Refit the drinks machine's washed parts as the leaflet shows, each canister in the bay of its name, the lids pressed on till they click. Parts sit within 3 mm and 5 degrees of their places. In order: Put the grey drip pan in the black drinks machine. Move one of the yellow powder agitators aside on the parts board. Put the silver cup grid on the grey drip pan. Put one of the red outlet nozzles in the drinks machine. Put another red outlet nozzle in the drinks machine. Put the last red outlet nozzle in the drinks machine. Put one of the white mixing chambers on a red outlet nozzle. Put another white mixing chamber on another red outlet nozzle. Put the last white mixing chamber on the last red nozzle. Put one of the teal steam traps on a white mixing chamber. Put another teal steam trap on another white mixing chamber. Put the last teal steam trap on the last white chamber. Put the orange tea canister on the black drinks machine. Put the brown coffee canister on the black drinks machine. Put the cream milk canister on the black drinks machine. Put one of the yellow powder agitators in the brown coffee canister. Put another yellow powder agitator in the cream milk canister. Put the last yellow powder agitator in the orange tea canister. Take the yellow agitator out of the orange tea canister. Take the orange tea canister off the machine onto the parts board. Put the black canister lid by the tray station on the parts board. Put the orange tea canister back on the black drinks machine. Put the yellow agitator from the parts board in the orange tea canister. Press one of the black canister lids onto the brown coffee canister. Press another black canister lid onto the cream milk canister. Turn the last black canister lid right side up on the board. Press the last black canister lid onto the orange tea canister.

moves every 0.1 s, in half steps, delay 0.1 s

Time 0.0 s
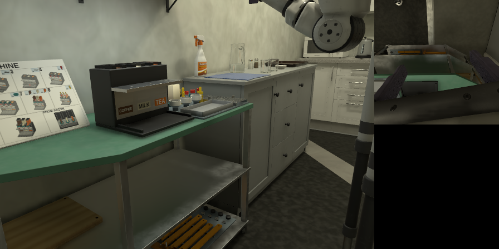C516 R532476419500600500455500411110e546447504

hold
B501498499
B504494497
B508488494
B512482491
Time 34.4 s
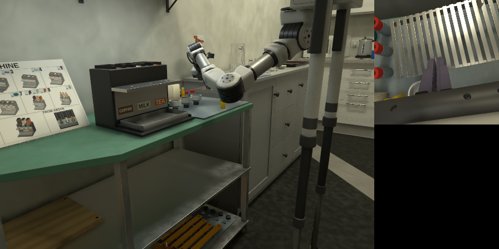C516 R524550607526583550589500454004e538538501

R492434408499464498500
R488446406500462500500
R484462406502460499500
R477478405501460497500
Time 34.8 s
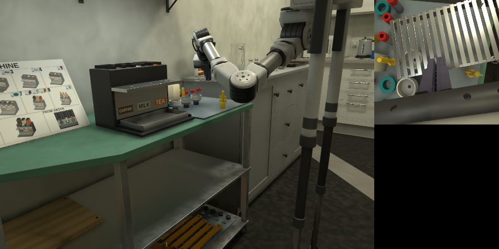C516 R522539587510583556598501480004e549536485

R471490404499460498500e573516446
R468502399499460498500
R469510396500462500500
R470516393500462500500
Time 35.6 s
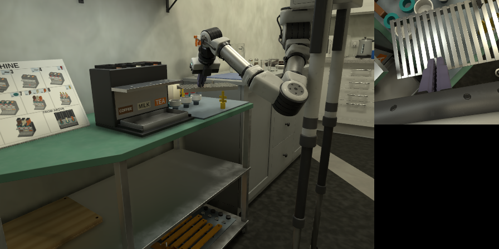C516 R509544543480582553594500535004e582545469

R432528407499460498500e521534518
R421528416500460500500e507518512
R415530422500460500500
R409528427500460500500
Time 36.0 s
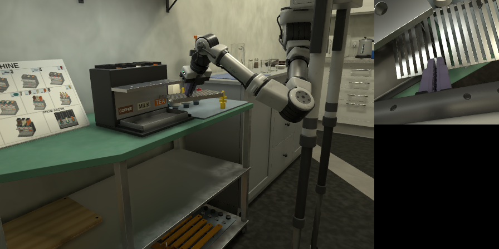C516 R493550525466583545579500561004e585549472

R408526434500462500500
R420522446501468502500
R437514462501476502500
R466506480501486502500
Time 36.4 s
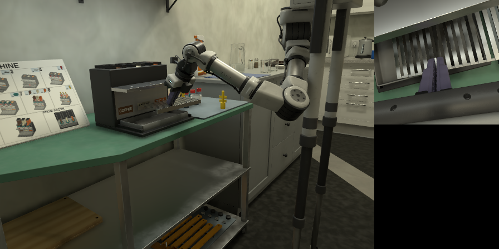C516 R479555513457583536565500576004e581548472

hold
hold
hold
hold
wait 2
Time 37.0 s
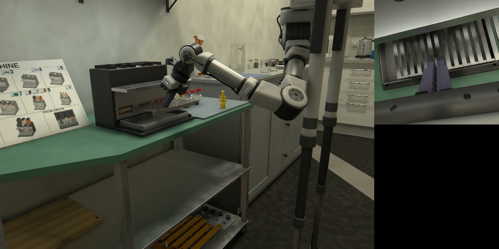C516 R476555512456583535562500579004e580547472

R499496503
hold
hold
R498500497
R485504481501500497500
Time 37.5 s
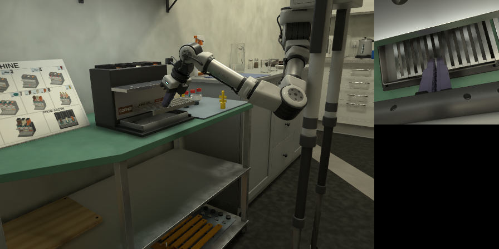C516 R476555512456583535562500579004e580547472

R471506464502502495500
R460508449502502492500
R456510447502500492500
R471514464501500493500
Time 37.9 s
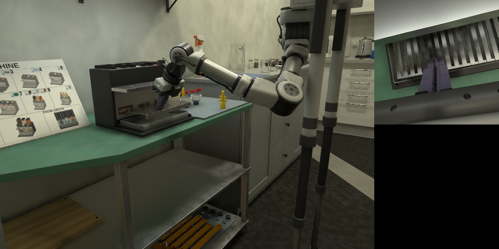C516 R468557503461585536562496578004e574542471

R488514486
R497510502
R497508504
R497512504505500502500
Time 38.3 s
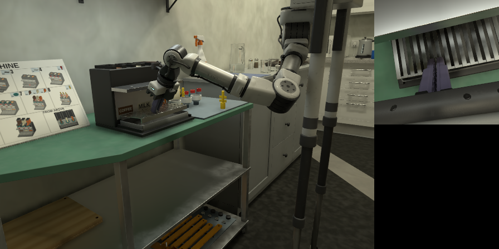C516 R467558501461585536562496578004e573541471

R498516501510500506500
R496514497507500505500
R495510496
R497510499500500500500
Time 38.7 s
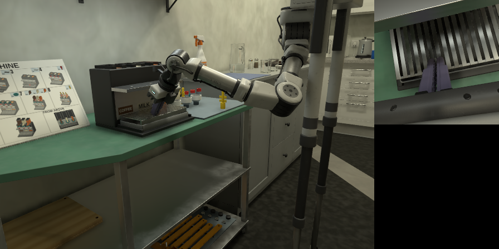C516 R466560500457582539562495578004e575544472

R501516502497500502500
R504522503
R504526503496500500500
R504518503
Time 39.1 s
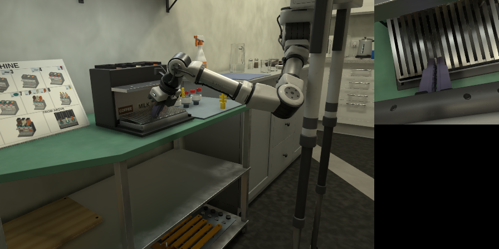C516 R466563500455581537562498579004e577546473

hold
hold
R501504502
R501504502498502497516
hold
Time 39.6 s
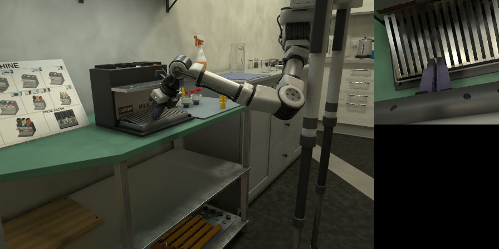C516 R467565500455581537562499578004e578547473

hold
hold
hold
hold
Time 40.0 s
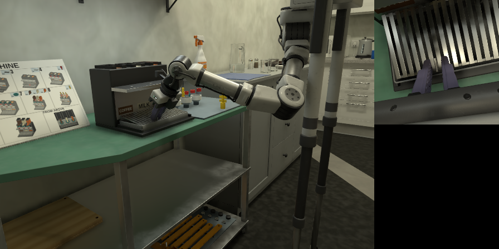C516 R467565501456582536563499578020e578547473

hold
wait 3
R501502497
hold
hold
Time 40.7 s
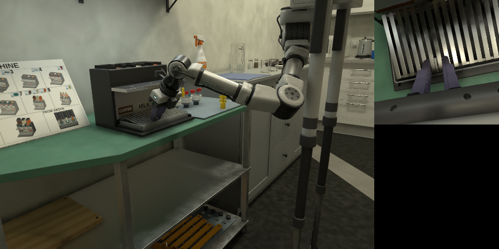C516 R467565500456582536563499578020e578547473

hold
R500496500505498509500
R500494500511498515500
R499494498512498518500
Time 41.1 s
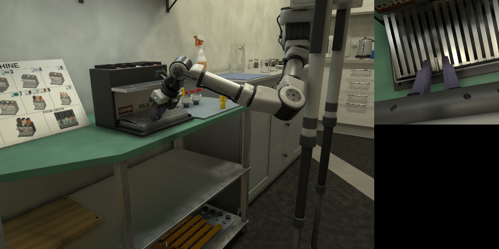C516 R467565500453580538562499579020e578548473

R498496501512498516500
R500498500509498511500
R500500500503500505500
hold
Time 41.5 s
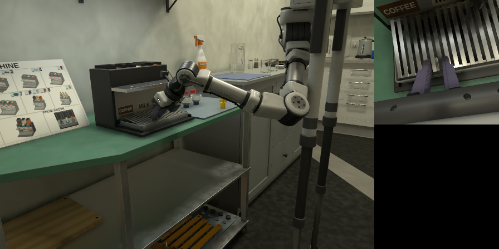C516 R467564500445572543561500579020e583553476

R500500500500500500480
hold
hold
hold
hold
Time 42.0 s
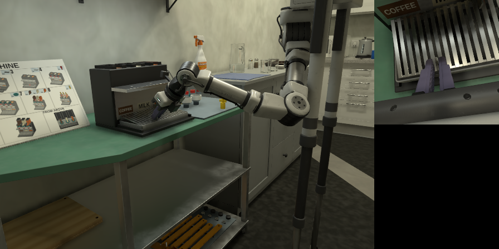C516 R467564500445572543561500579004e584554476

hold
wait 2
R503500496
R506500494
R506500494498500497500
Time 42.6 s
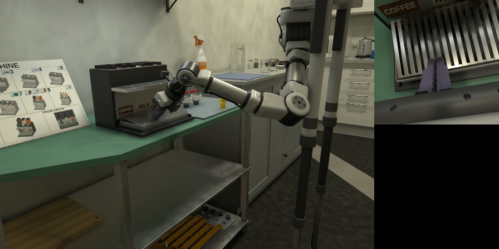C516 R467564500445572542561500579004e584554476

R502502499494500494500
R500502500492500491500
R500502500492500491500
R498502501492500491500
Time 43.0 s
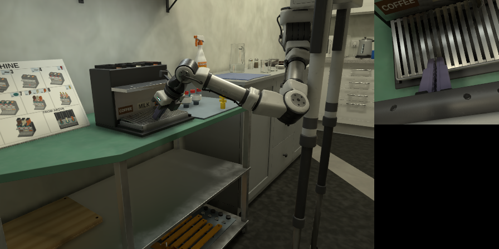C516 R468564499449576539561500579004e583552475

R498502501492500491500
R498502501493502492500
R500502500496502493500
R501504502497500495500
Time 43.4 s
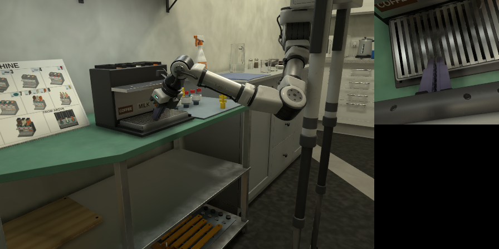C516 R468565499455582535562500579004e579547473

hold
hold
R499504503
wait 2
R499502503
R500500504500500500517
hold
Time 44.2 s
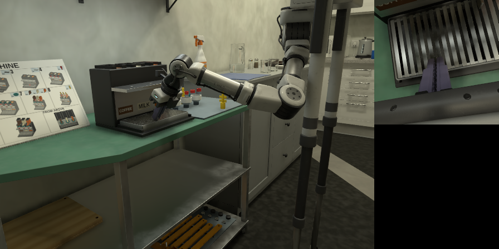C516 R468565499455583534561500579004e578547472

hold
hold
hold
hold
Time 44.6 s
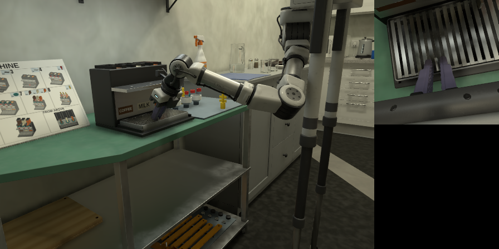C516 R468565500455583534561500579021e578547473

hold
hold
R502482499
R504462503499500498500
R516452525494500494500
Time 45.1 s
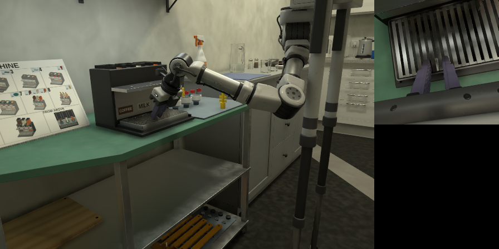C516 R468562500455583534561500579021e578546472

R533454550491502489522e483480494
R547464572489502485500
R555474582488500482500
R560486588486500483500
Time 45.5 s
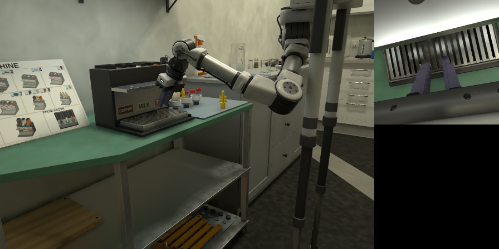C516 R476553514464589528562500579032e574541471

R565490587486502483500
R567492586488504484500e471474498
R568494585489504485500e473458488
R570498584490506487500e472444483
